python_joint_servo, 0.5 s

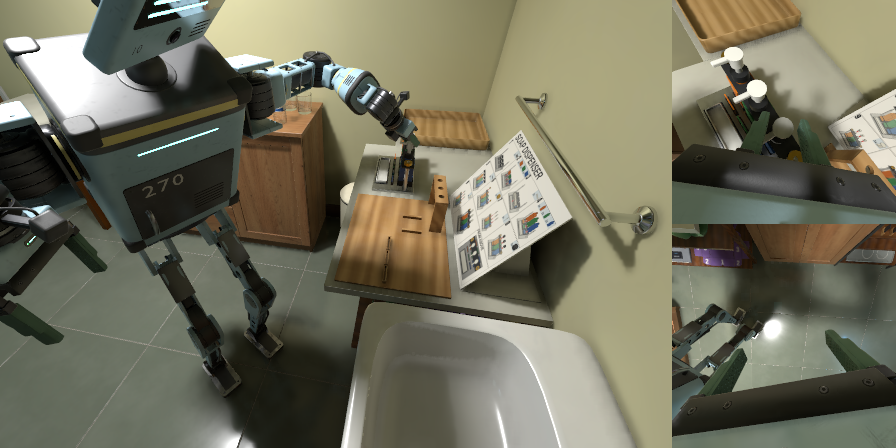R joints 119 70 -65 134 -73 99 -162, 363 -273 296, 10 12 -99, 75 -66 -1, 110. L joints 119 113 -101 123 39 -84 -85, 298 688 179, 14 69 -71, 98 -19 1, 40. Torso joints 399. Base. Camera 823 -210 657, -54 54 -64, 72 70 -1
right.servo_j([2.076, 1.218, -1.138, 2.339, -1.279, 1.735, -2.828])
right.gripper.move(0.110)
left.servo_j([2.074, 1.968, -1.761, 2.140, 0.688, -1.458, -1.479])
left.gripper.move(0.040)
torso.move(0.399)
base.move(0.000, 0.000, 0.000)

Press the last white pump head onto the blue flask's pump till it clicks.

right.servo_j([2.093, 1.214, -1.128, 2.335, -1.265, 1.747, -2.823])
left.servo_j([2.099, 1.998, -1.593, 2.188, 0.798, -1.577, -1.581])
left.gripper.move(0.045)
torso.move(0.394)
